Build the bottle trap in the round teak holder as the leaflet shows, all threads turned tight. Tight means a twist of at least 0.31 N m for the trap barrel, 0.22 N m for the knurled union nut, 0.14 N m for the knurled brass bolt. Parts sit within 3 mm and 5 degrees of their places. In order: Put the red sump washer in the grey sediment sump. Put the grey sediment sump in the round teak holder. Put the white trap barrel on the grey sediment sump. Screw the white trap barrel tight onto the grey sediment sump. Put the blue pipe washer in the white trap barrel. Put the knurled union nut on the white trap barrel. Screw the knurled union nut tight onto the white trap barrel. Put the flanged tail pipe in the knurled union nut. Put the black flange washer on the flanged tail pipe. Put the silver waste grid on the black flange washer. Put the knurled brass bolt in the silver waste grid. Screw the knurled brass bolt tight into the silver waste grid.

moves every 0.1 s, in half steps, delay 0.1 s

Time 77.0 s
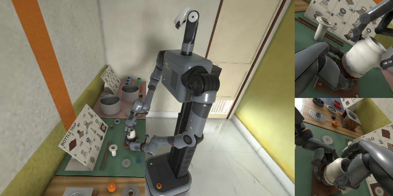C533 R476699439499600500448499415062t516507623i527586625m506585624r486543556e522625538 L476721437471537588593489535035t517488623i527418625m506455563r486458557e567639374

R496488502500418497500t501495500i500504500m500506500r500498507
R495492504500424497500r500500506
R496496505501428498500r500500504
R495498504501430498500
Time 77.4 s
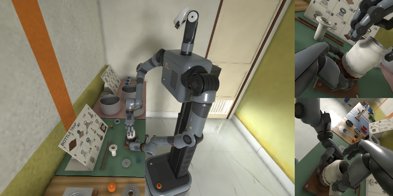C533 R476697438499600499505499400077t517500623i528593625m506594624r487540564e491606539 L476721437472537588593489534035t517488623i527418625m506455563r486458557e567639374

R493498502501432498500
R494498501502432501500r500500501e447464438
R498498499500424500500
R504498498501410498500
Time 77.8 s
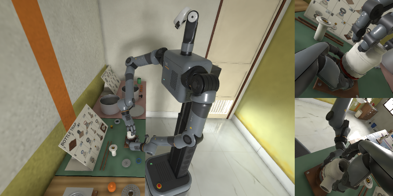C533 R476697438499600499554500416077t517500623i528593625m506594624r487540566e472591525 L476721437472537588593489534035t517488623i527418625m506455563r486458557e567639374

R502496497501400498500
R500498497501398498500e480512413
R498502496501396498500
R501508496503398500500
